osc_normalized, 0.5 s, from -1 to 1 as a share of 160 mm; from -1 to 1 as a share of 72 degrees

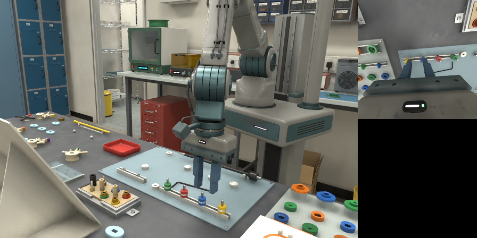R 538 288 75, 1 0 -100, 29 -96 0, 30. Camera 922 724 385, -56 -79 -27, -82 57 2

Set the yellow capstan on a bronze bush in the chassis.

[-0.119, 0.158, -0.036, 0.000, 0.000, 0.000, 0.46]
